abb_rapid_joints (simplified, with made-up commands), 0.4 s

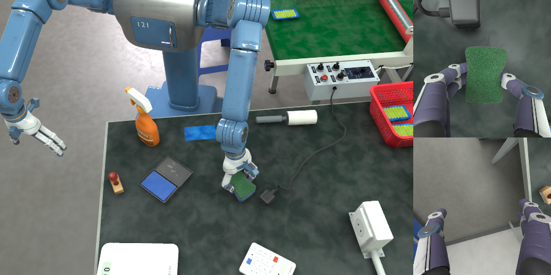R joints 132 0 62 0 -69 -90, 659 -225 893, 0 0 -100, 0 100 0, 126, tips 0 -75 146, 12 74 147, -12 74 147. L joints 135 20 89 144 40 -27, 596 389 778, 10 18 -98, 78 -62 -4, 45, tips 0 34 146, 12 -28 147, -12 -28 147. Torso joints 565. Camera 1135 399 1776, -56 -12 -82, -21 98 0
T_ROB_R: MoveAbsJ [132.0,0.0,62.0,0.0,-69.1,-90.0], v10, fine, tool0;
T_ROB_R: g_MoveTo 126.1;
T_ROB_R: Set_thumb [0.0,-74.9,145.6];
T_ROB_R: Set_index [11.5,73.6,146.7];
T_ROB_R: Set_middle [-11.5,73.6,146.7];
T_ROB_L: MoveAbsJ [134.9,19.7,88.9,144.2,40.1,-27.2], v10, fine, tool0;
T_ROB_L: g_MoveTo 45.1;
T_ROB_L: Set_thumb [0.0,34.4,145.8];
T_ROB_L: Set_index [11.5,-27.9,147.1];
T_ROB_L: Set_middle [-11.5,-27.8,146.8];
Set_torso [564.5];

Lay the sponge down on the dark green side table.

T_ROB_R: MoveAbsJ [132.1,0.0,62.1,0.0,-69.1,-89.9], v10, fine, tool0;
T_ROB_L: MoveAbsJ [131.0,10.4,82.2,155.0,43.3,-24.7], v150, fine, tool0;
T_ROB_L: g_MoveTo 32.1;
T_ROB_L: Set_thumb [0.0,32.4,144.8];
T_ROB_L: Set_index [11.5,-24.8,146.1];
T_ROB_L: Set_middle [-11.5,-24.7,146.7];
